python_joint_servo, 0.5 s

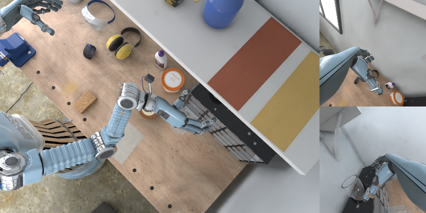R joints 50 31 10 93 -33 -90 102, 634 -485 415, 89 -14 -44, -14 -99 4, 108, tips 16 23 126, 25 155 127, 6 155 127, -12 156 122, -27 155 104. L joints 112 62 -59 117 -102 98 -24, 499 48 518, 43 -71 -56, -65 -67 35, 108, tips 16 -23 126, 25 -155 127, 7 -155 127, -11 -156 122, -28 -156 103. Torso joints 482. Camera 424 -492 1244, 14 12 -98, 70 -72 1
right.servo_j([0.876, 0.535, 0.170, 1.623, -0.570, -1.567, 1.785])
right.gripper.move(0.108)
right.move_thumb(0.016, 0.023, 0.126)
right.move_index(0.025, 0.155, 0.127)
right.move_middle(0.006, 0.155, 0.127)
right.move_ring(-0.012, 0.156, 0.122)
right.move_little(-0.027, 0.155, 0.104)
left.servo_j([1.959, 1.089, -1.026, 2.044, -1.787, 1.716, -0.420])
left.gripper.move(0.108)
left.move_thumb(0.016, -0.023, 0.126)
left.move_index(0.025, -0.155, 0.127)
left.move_middle(0.007, -0.155, 0.127)
left.move_ring(-0.011, -0.156, 0.122)
left.move_little(-0.028, -0.156, 0.103)
torso.move(0.482)

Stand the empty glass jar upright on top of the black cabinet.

finish()
